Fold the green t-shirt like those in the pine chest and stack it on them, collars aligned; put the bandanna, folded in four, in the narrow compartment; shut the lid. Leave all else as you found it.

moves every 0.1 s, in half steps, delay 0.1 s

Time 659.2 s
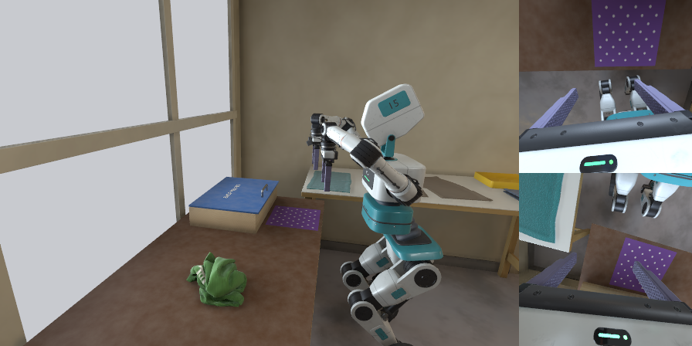C516 R577601646500600500488500401128e631548696 L575606570500600500512500599128e592551497

hold
B505500498
B517500492
B532500484
B545499477
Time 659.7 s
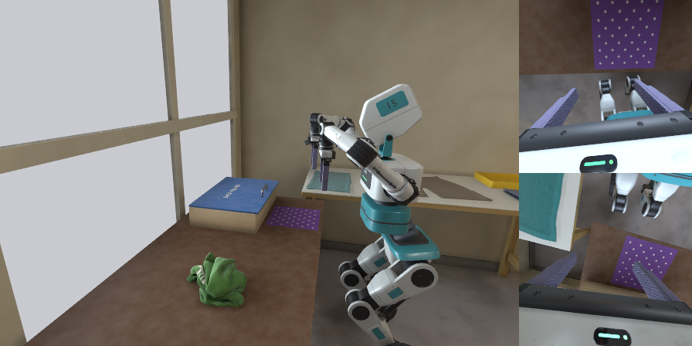C516 R573601648499600500486500401128e629548697 L571606572500600500513500599128e588551499

B553498473
B554498473
R500500502 B549499475
B539500480
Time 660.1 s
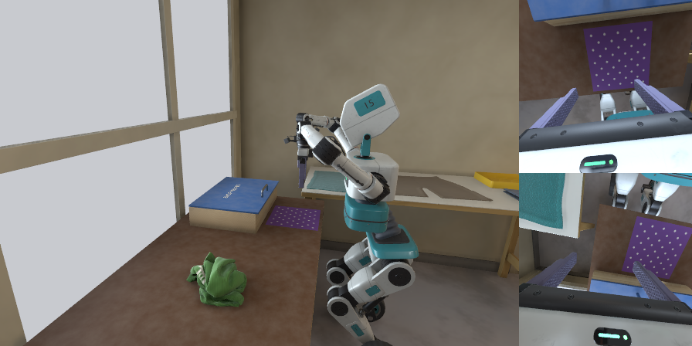C516 R556601659500600500478500402128e617548703 L547606583500600500521500598128e560551508

B526500487
R502498498 B510500494
hold
hold
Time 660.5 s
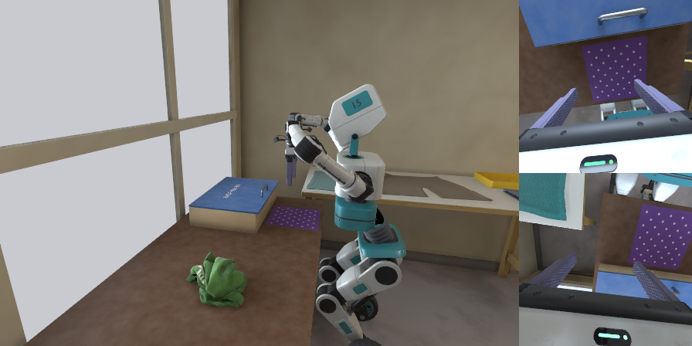C516 R549601664500600500475500403128e609548707 L538606589500600500525500597128e544552515

hold
hold
hold
hold
L492502508504486501494
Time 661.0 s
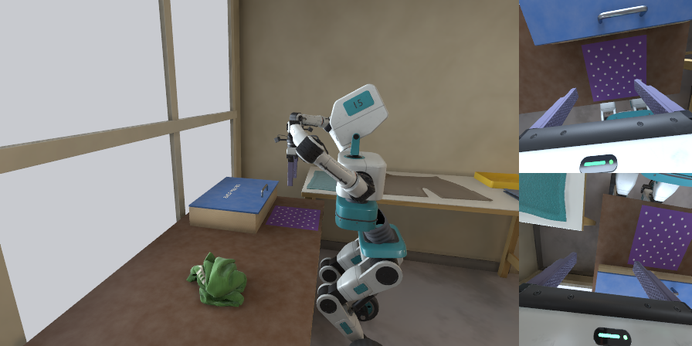C516 R550601664500600500475500403128e610548706 L538606588500600500525500597128e545551515

L483504516507474505488
L480504519507470505500
L482504519507470505494
L482504519510470506500
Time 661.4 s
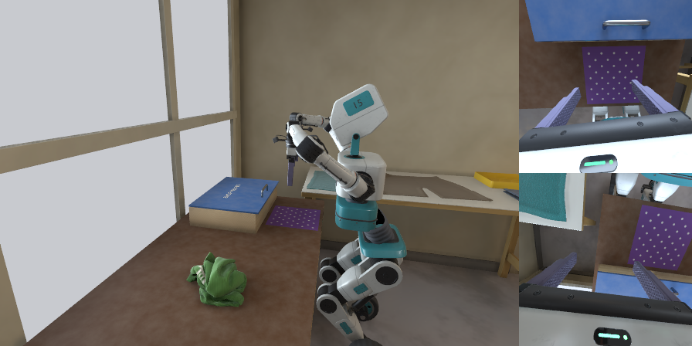C516 R549601664500600500475500403128e610548706 L535607591497600504509496600116e545551515

L481504517510470506494
L479502517509468504500e506490501
L480502519509468504494e507488505
L480504519508470506500
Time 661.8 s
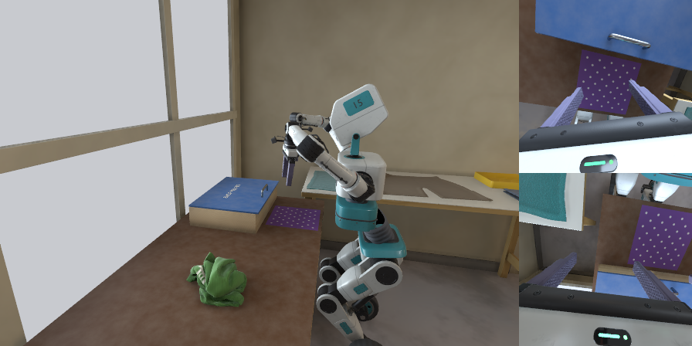C516 R549601664500600500475500403128e610548706 L531607595492599509485490598104e546550515

L479504517508470506494
L479504517509470504500
L481504517509470504494
L479502517510470506500
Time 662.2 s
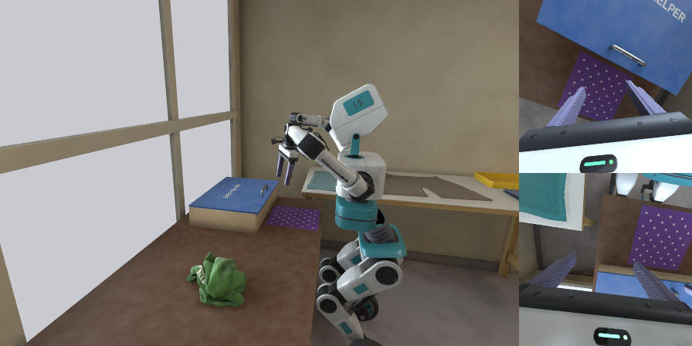C516 R549601664500600500475500403128e610548706 L526608599486598513463483591092e547549516

L479502517508470506494
L481504517507470505500
L479502517509470504494e509488512
L479502515510470506500
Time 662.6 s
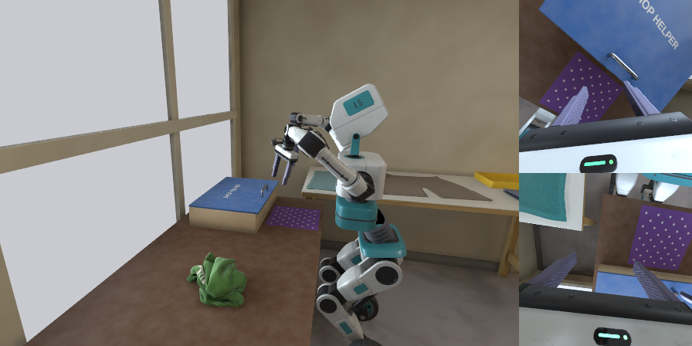C516 R549601664500600500475500403128e610548706 L522609603479597514444476579080e547547519

L481502517510470506494
L481504517507470505500
L479504515507470505494
L479502515510470506500
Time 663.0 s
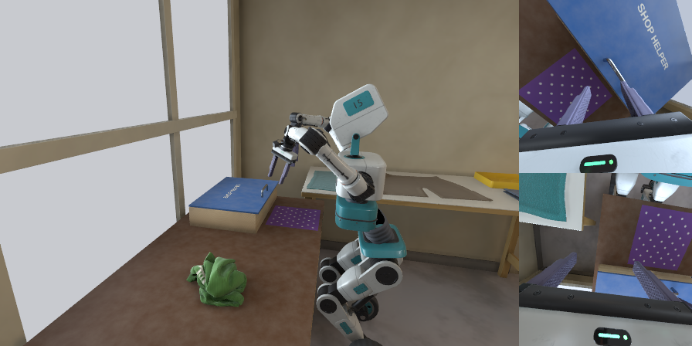C516 R549601664500600500475500403128e610548706 L517610607471595514426468560062e549544523

L479502515510470506494
L481504517509470504500
L479504515507470505494
L481502515508470506500e511486528
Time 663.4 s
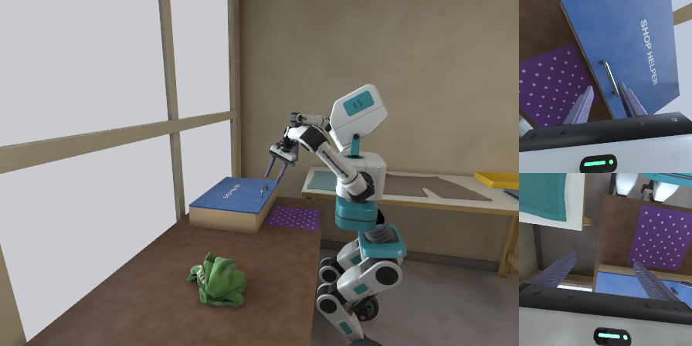C516 R549601664500600500475500403128e610548706 L513610610465593513417462541056e550543527

L483500514508472506500e512486526
L490500509505482503500e505492515
Le501498504
hold
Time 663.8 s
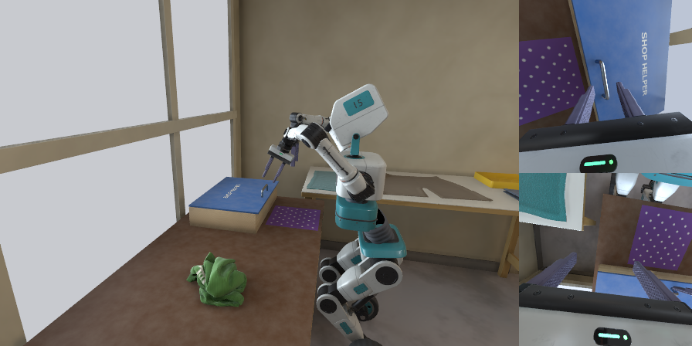C516 R549601664500600500475500403128e610547706 L509610612459591510412458522050e551541532

hold
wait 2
L484534504500500500495
L469566507
L469572509500500500493
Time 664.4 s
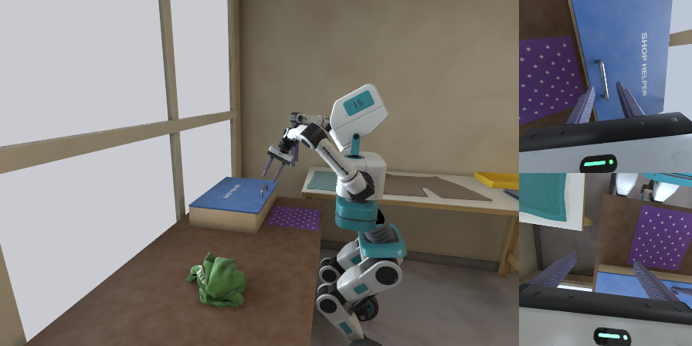C516 R550601664500600500475500403128e610548706 L507616613459591510412458522050e548544534

L475556508500500500493
L485538505
L490524502502500500496
L496510501
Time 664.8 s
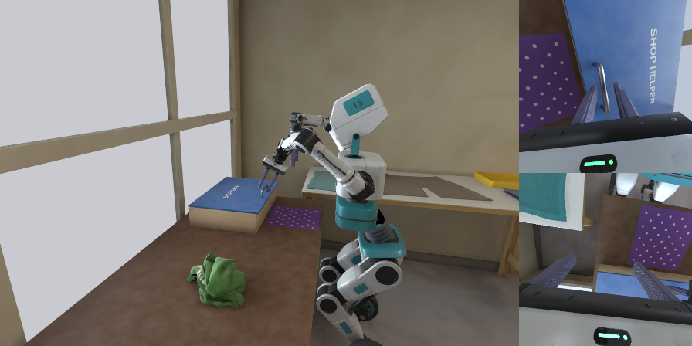C516 R549601664500600500475500403128e610548706 L502626614459591510412458522038e545547536

L498502500
hold
L500500500500500500493
hold
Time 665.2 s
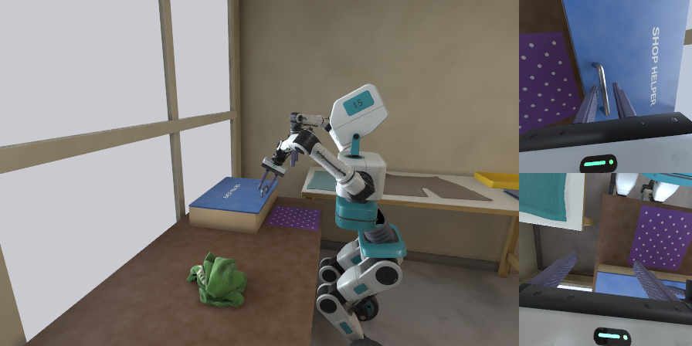C516 R549601664500600500475500403128e610548706 L501627614459591511412458522034e544548536

L500500500500500500493
hold
L500500500500500500493
hold
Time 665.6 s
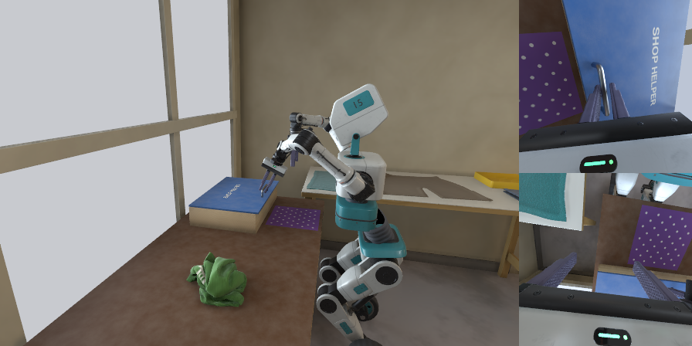C516 R549601664500600500475500403128e610548706 L501628614459591511412458522020e544548536

L496498501500500502495
hold
hold
hold
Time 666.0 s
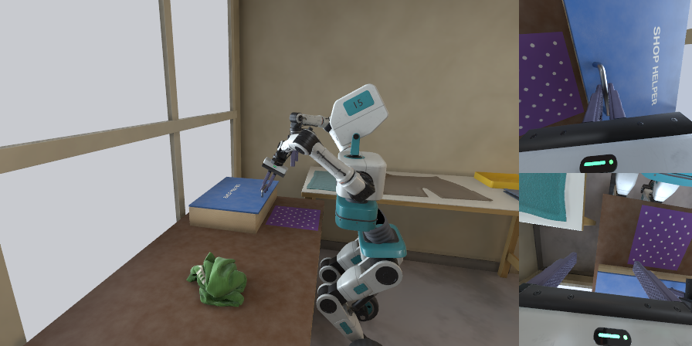C516 R549601664500600500475500403128e610548706 L502628614459591511412458523012e544548536

L496498501500500500496
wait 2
L494486501501500504500
L492474502e512486499
L488462503501498506500
L486456503502498508500
